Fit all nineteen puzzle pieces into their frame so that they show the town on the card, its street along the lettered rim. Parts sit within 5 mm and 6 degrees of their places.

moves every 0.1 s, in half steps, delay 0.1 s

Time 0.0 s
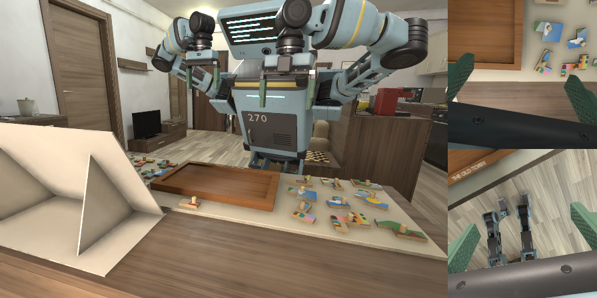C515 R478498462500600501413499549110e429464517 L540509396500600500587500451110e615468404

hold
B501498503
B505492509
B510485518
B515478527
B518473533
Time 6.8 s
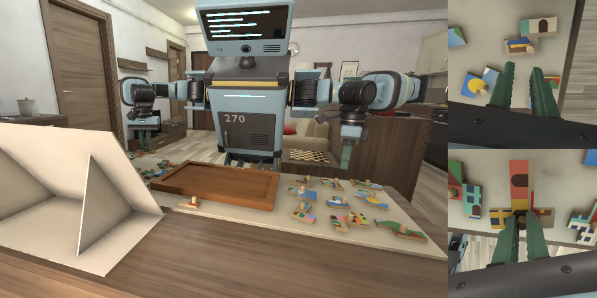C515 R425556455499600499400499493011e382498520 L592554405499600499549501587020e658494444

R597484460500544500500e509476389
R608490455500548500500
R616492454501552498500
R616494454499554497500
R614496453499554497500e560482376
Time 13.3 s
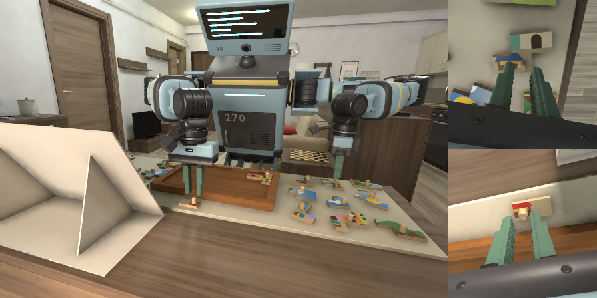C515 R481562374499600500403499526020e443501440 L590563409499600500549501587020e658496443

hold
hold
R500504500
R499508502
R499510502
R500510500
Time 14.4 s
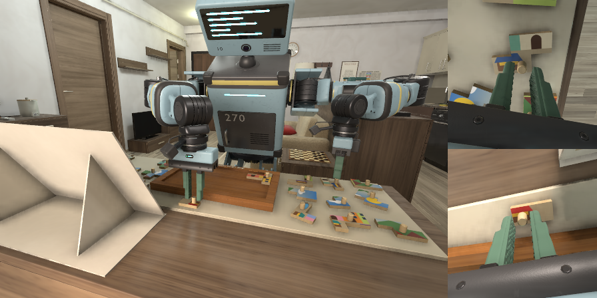C515 R481566374499600500403499525020e443503440 L590563409499600500549501587020e658496443

R500510500
R500508500
hold
R500500500
hold
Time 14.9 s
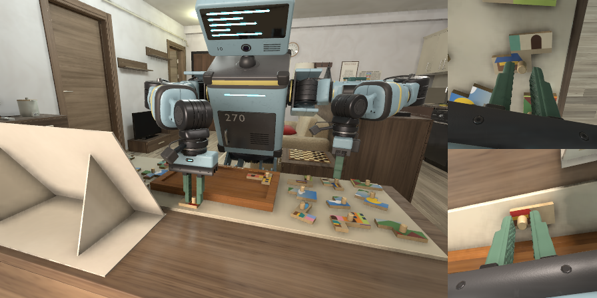C515 R481568374498600500403499525020e443504440 L590563409499600500549501587020e658496443

R500500500500500500480
hold
R500500500
hold
hold
R500480500
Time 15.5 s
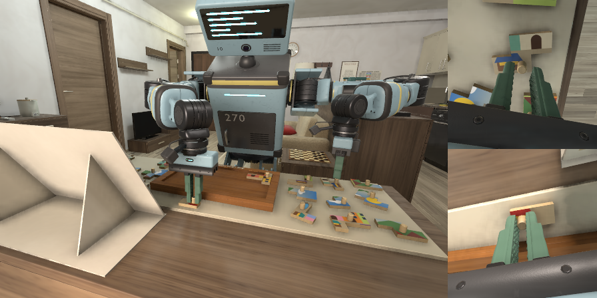C515 R481568374498600500403499525011e443504440 L590563409499600500549501587020e658496443

R500456500
R509440509
R524440523
R544454539
R563472555e497474501
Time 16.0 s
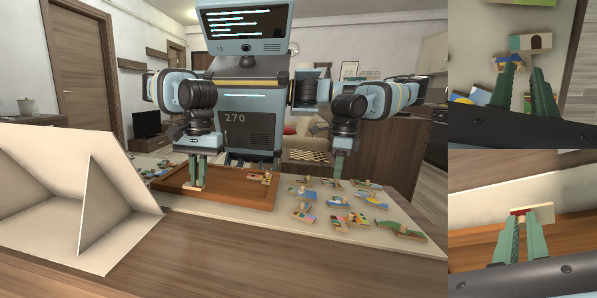C515 R486555378498600499403499525011e441496441 L590563409499600500549501587020e658496443

R576484568
R584490574503502499500
R587494577
R589498578
R587504577
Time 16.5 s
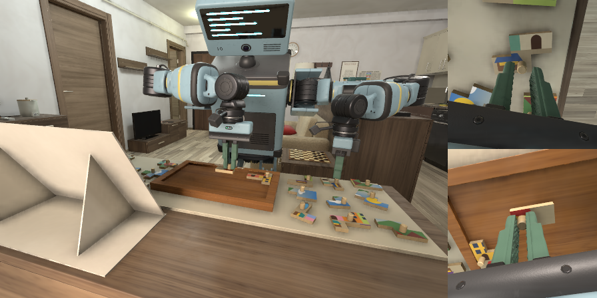C515 R508552398498600500404499526011e444493440 L590563409499600500549501587020e658496443

R587508577
R579510571500502500500
R569510560
R552516545
R535522533
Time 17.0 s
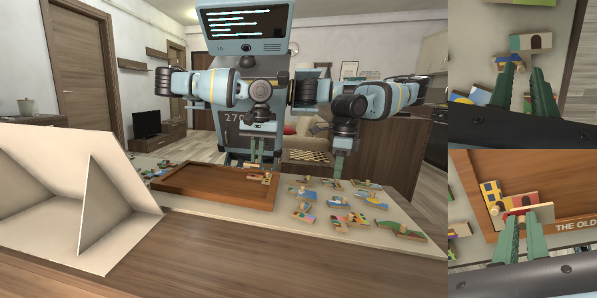C515 R528555416498600499404498527011e455494438 L590563409499600500549501587020e658496443

R520528518
R508530506
R502524501
R498510499
hold
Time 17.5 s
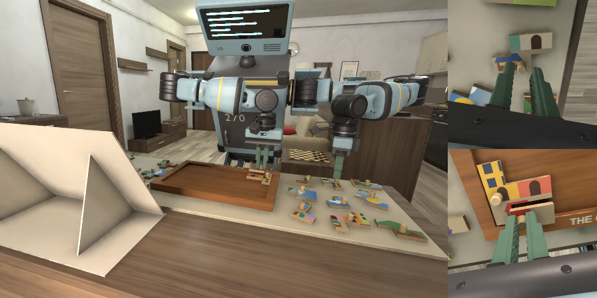C515 R530561418498600500404499527011e457497438 L590563409499600500549501587020e658496443

hold
hold
R500502500 L501504498
R498504499 L501508498
R498506499 L501510498501500498500
R498508499 L500510500
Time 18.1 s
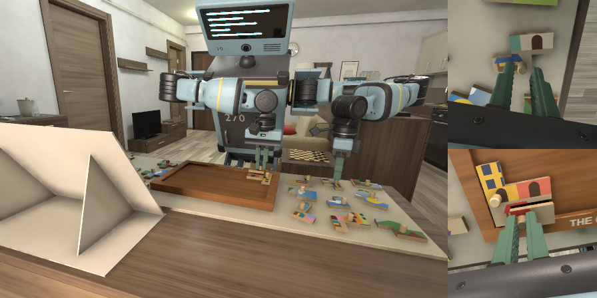C515 R530562418498600500404499527011e456498438 L590564409500600500549500587020e657496442

R500510500 L500510500
R500508500 L500510500
R502508501 L500510500
R500510500 L500510500
L500508500
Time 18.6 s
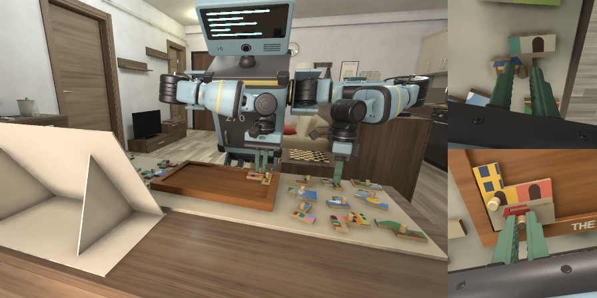C515 R530564418498600499404499527011e457499438 L590567409500600500549500587020e657497442

R500502500
hold
hold
R500500500500498500510 L500500500500500500480
hold
hold
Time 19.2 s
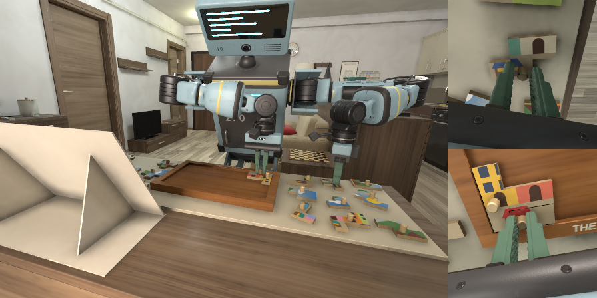C515 R530565418498600499404499526021e457499438 L590567409500600500549500587020e657497442

hold
hold
hold
hold
hold
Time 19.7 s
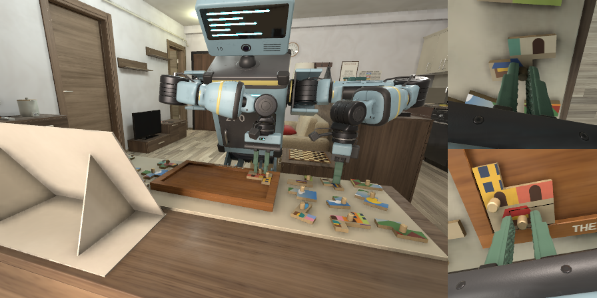C515 R530565418498600499404499526021e457499438 L590567409500600500549500587011e657497442

R500494500 L500492500
R500476500 L500468500
R494462499e490474502 L496446500500498500500
R478464496500502500500e476474504 L482440505500490500500e494476490
R452474493e456482508 L463448509500480500500
R423480485500504500500e433484514 L439464511500468500500
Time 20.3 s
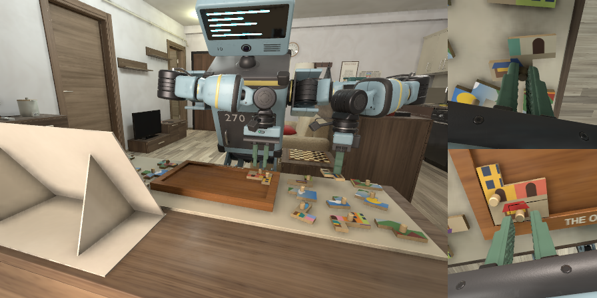C515 R527558417499600499404499527021e452494439 L587556409500600499544501590011e656493440

R400484481500506500500 L422480515502458501500
R385488480500506500500 L409488518502452501500
R377492479500506500500 L402492519500448500500
R377492479500506500500 L401492521500446500500
R377496479500506500500 L401496521499446502500e410474439
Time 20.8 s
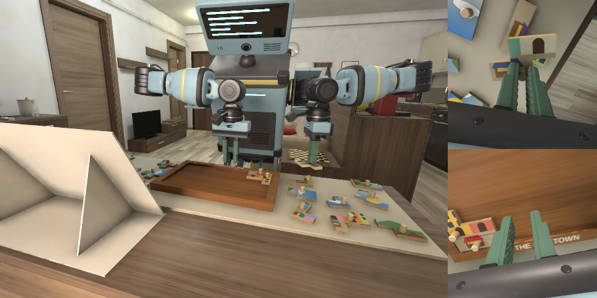C515 R498554412499600499405499532021e426493447 L564552414501600500503500600011e637485421

R377498479500506500500 L404498520499446502500e403472447
R375500478500506500500 L404500520500446500500
R376502476500506500500e438500550 L402502519500446500500
R376506476502506501500e445502549 L402506519501446503500
R375506478499506502500e454504545 L402508519499446502500
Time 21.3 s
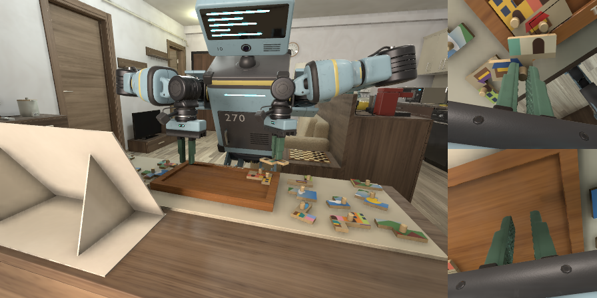C515 R464554406500600500407500537021e408494461 L538552419501600500455500589011e609480409

R380508478499506502500e459504544 L406510519500448500500
R394510480500506500500 L416508517500454500500
R414514485500506500500 L433508514499464502500
R439522488 L453512511499474502500
R461532493 L471518506499482502500
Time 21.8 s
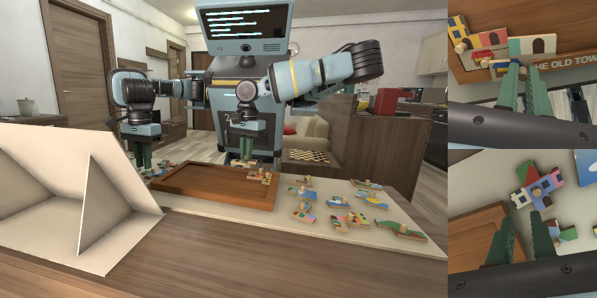C515 R436557401500600500409500542021e400496469 L516554423500600500423500564011e587480406

R482532496 L486526502
R496526498 L496528498
R503514499 L502518501
hold
hold
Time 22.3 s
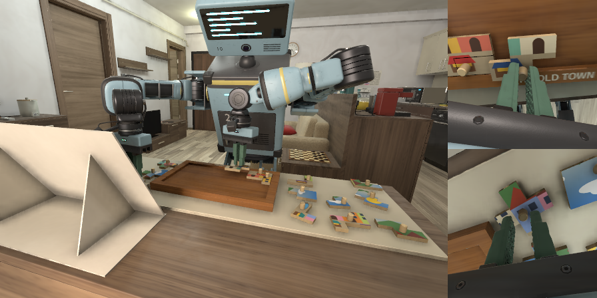C515 R433563400499600500409499542021e400499469 L513559424500600500419500559011e584483405

hold
L498500499
R499504502 L496504498
R497510501502500501500 L494508499501500498500
R497512501 L496510500
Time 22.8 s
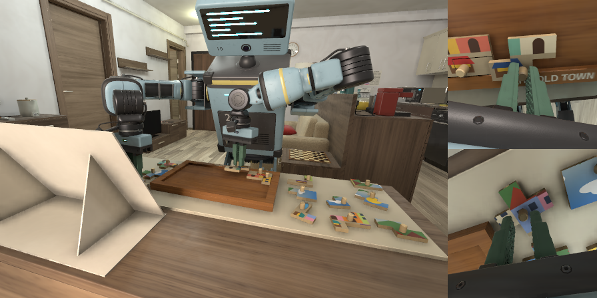C515 R433564400499600500409499542021e400499469 L512560424500600500419500559011e583483405

R500512500 L498510499
R502510501 L500510500
R500510500 L502510501
R500510500 L500512500
R500510500 L500510500
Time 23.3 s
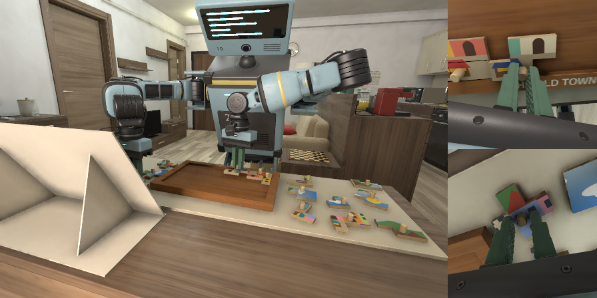C515 R433567400499600501409499542021e400500469 L512563424501600500419500559011e582485405

R501506498 L500506500
hold
hold
R500500500500500500479 L500500500500500500510
hold
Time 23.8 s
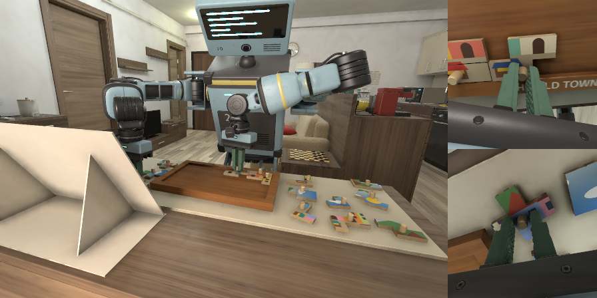C515 R433568400499600501409499542014e400501469 L512564424500600500419500559019e582486405

hold
hold
hold
R500484500 L500488500e501484503
R500458500 L500468500
R512440503500502500500 L507460490500498500500
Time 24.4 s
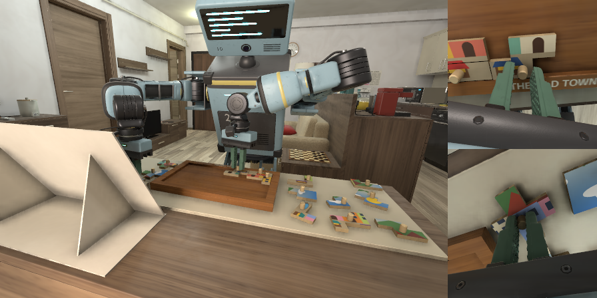C515 R433564400499600500409499542011e400499469 L512561424500600500419500559021e583483405

R527440509e504466497 L517466475500496500500
R551452514500504500500 L532476453500492500500
R577468519500506500500 L544480432500488500500
R597484524500508500500 L554486415500486500500
R606490524500510500500 L560490407500484500500
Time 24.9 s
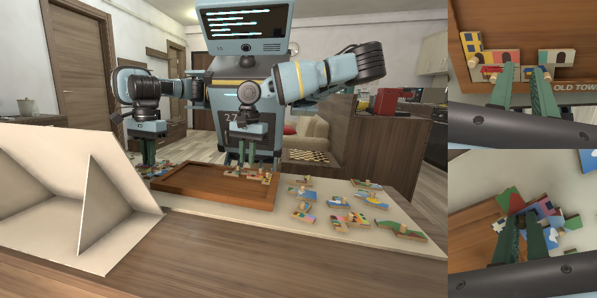C515 R449553404498600500411499546011e403493466 L521554410500600500415500552021e596481406

R611494527501510498500 L565494402500482500500
R611498527501510498500e541488460 L565498402500482500500
R609504528501508498500 L563504402500484500500
R610506529502508501500 L564508400498484499500e532508507
R601510524500508500500 L559510409498484499500
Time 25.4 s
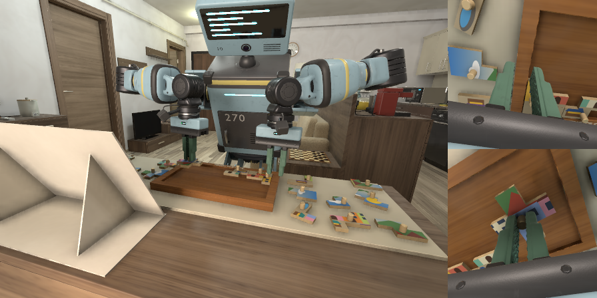C515 R479553412498600500416498554011e415491454 L539554383500600501407500538021e610484408

R588510520500508500500 L551508422498486499500
R567514517501506498500 L539514441500490500500
R548520512501504498500 L527526458500492500500
R526526506 L514532476
R510530503 L504528491
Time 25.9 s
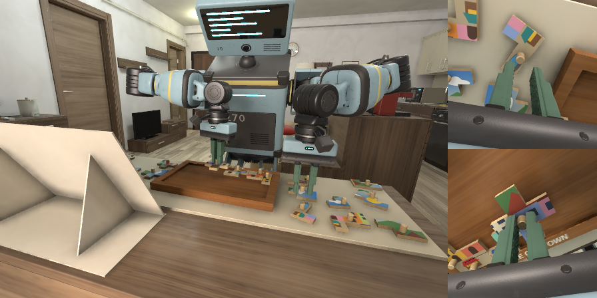C515 R495558416499600501419499558011e426494447 L549559369500600501404500529021e612488408

R502524501 L500520500
hold
R500502500
hold
hold
R498502499 L500502500
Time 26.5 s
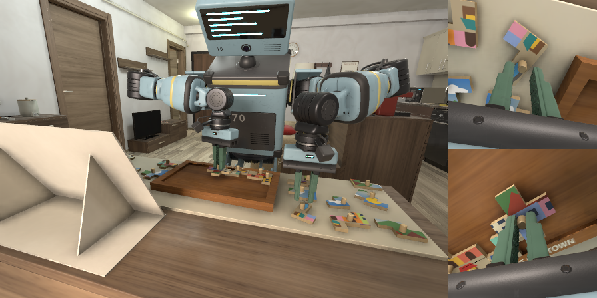C515 R495561416499600500419499558011e426496447 L549562369500600500404500529021e612489408

R498506499 L502506501498500499500
R500508500 L502510501
R500508500 L501510503
R500510500 L500510500
R500510500 L500510500
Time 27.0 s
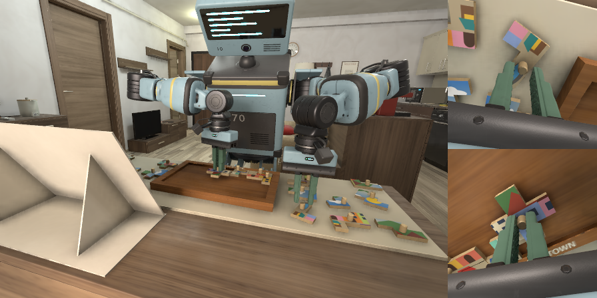C515 R495563416499600500419499558011e426497447 L549564369500600500404500529021e612490408

R500510500 L500510500
R500508500 L500510500
R500506500 L500510500
L500510500
L500508500
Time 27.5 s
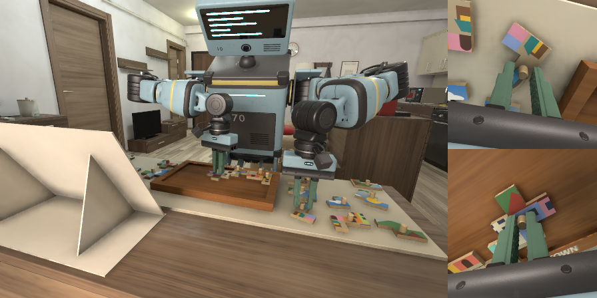C515 R495565416499600500419499558011e426498447 L549567369500600500404500529021e612492408

hold
hold
R500502500500500500510 L500500500500500500479
hold
hold
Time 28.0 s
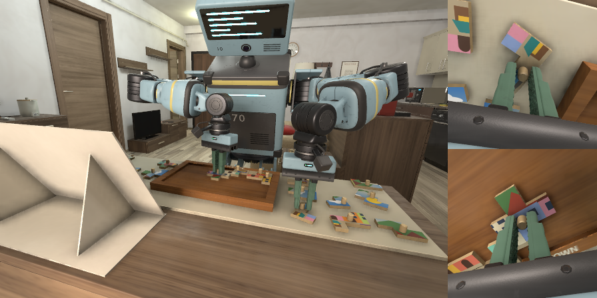C515 R495565416499600500419499558021e426498447 L549567369500600500404500529011e612492408

hold
hold
R500486500 L500484500
R500466500 L500458500
R493460505 L494440508500504500500
R481470513 L482438523500512500500e496462505
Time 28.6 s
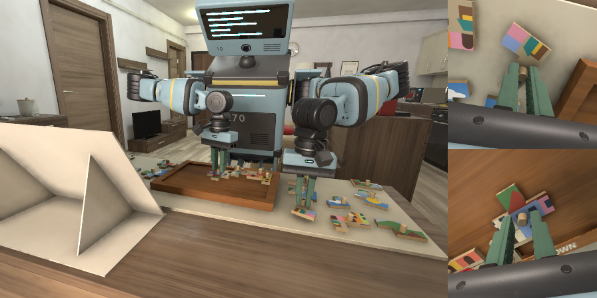C515 R495560416499600500419499558021e425495448 L549561369500600500404500529011e613488408

R465478523e464478525 L465452541500524500500e489468504
R448482535 L449468560500536500500
R436486540 L438482574500544500500
R427492545 L431490584500548500500
R425494546 L427492587500550500500
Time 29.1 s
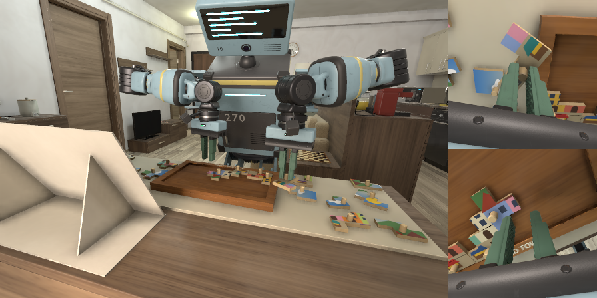C515 R482555424499600500419499558021e411492458 L537552384500600499417501556011e607483408

R426496549 L427494587500552500500e446488492
R426500549 L428498590500552500500e439488493
R426502549 L429502588500550500500e432492494
R426504549 L429506588500552500500
R426506549 L427508587500552500500
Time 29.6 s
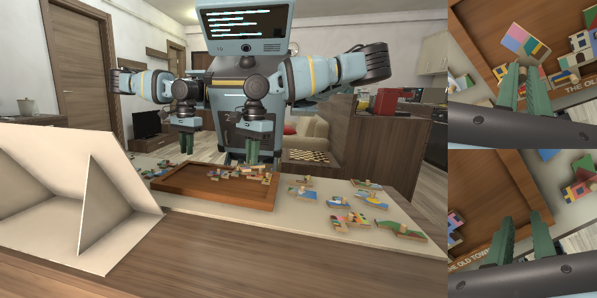C515 R462554437499600500419499558021e394493478 L517551407500600498453502588011e590480406

R432510545500498500500 L432510581500548500500
R440508538 L442510570500540500500
R455516529e480504555 L456514554502530501500
R468528520 L470520539502522501500
R482534509 L483526521500512500500
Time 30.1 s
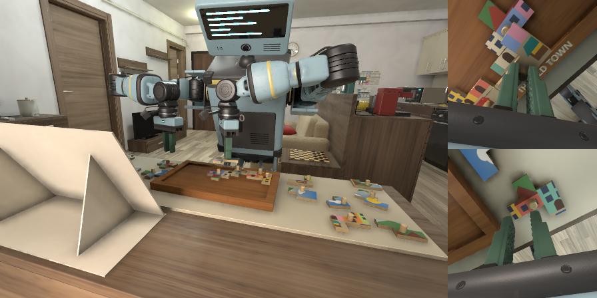C515 R446558447499600500418499557021e386496496 L501554426500600498489502599011e573483406

R494532504 L492530507500504500500e484510501
R500522500 L498526499
hold
L502502501
hold
